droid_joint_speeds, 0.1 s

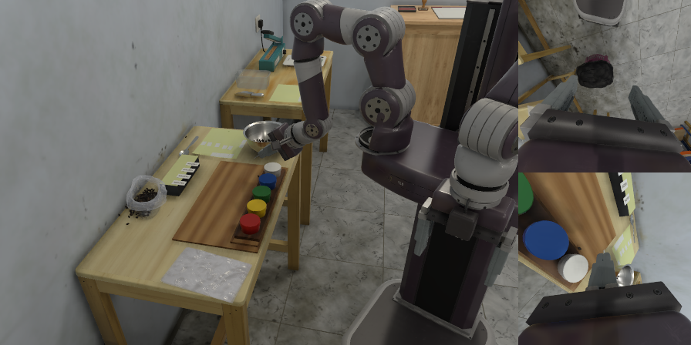R joints 87 15 59 118 -4 -65 90, 92 -544 98, 10 -78 -61, 7 -61 79, 0. L joints -16 3 26 95 0 56 16, 403 90 280, 0 0 -100, 0 100 0, 94. Torso joints 621. Base. Camera 934 162 755, -63 -55 -55, -63 77 -4

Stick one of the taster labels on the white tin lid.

[0.05, -0.08, 0.23, 0.24, 0.07, -0.30, -0.02, 1.00, 0.00, 0.00, 0.00, 0.00, 0.00, 0.00, 0.00, 0.00, 0.000, 0.000, 0.000, 0.00]
